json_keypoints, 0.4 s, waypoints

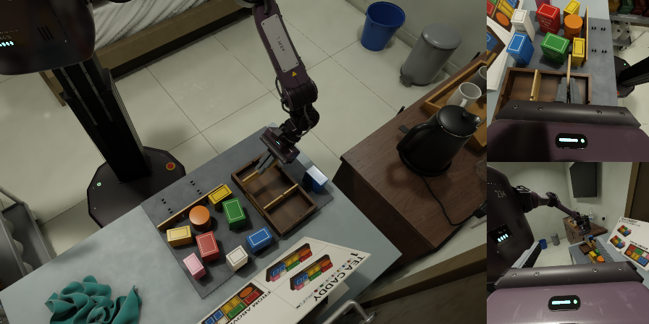R 319 -97 477, -8 99 -7, 99 7 -11, 110. L 410 481 128, 24 -64 -73, -94 -35 0, 4. Base. Camera 845 272 1015, -46 16 -87, 29 96 2
{"right": {"points": [328.8, -215.8, 485.4, 254.5, -101.4, 484.3, 383.3, -91.7, 469.5]}, "left": {"points": [381.4, 557.8, 215.9, 398.8, 477.1, 128.0, 421.1, 485.4, 128.0]}, "base": [0.0, 0.0, 0.000]}

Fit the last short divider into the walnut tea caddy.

{"right": {"points": [329.2, -216.3, 485.1, 254.8, -101.9, 484.0, 383.6, -92.1, 469.4]}, "left": {"points": [382.6, 575.4, 189.5, 401.7, 495.9, 101.0, 420.7, 503.0, 101.0]}, "base": [0.2, -0.1, 0.000]}
